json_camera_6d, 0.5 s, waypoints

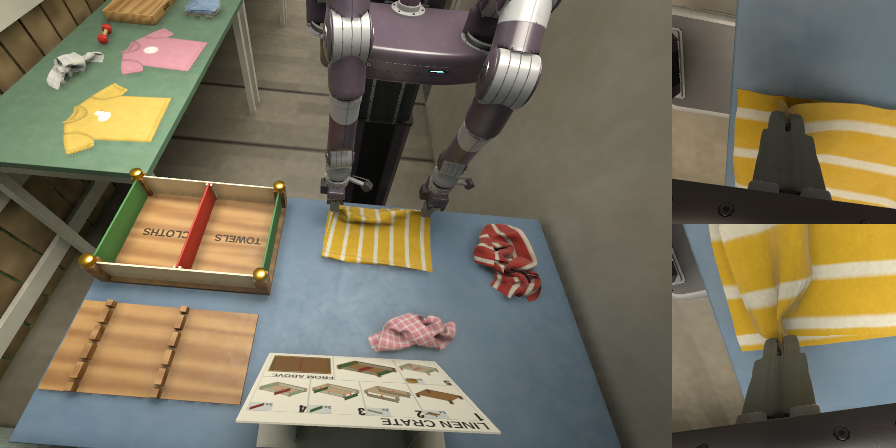R -5 -55 986, -6 55 84, -6 83 -55, 3. L 289 -38 996, -6 55 83, -7 83 -55, 2. Base. Camera 1644, 6 -55 -83
{"right": {"position": [-0.005, -0.055, 0.986], "rotation": [0.996, 0.081, 0.023, -0.055, 0.834, -0.549], "gripper": 0.003}, "left": {"position": [0.289, -0.038, 0.996], "rotation": [0.996, 0.093, 0.015, -0.069, 0.832, -0.551], "gripper": 0.002}, "base": [0.000, 0.000, 0.000]}

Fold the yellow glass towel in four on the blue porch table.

{"right": {"position": [-0.005, -0.055, 0.986], "rotation": [0.995, 0.093, 0.023, -0.065, 0.834, -0.548], "gripper": 0.006}, "left": {"position": [0.290, -0.039, 0.997], "rotation": [0.996, 0.090, 0.020, -0.064, 0.827, -0.559], "gripper": 0.000}, "base": [0.000, 0.000, 0.001]}
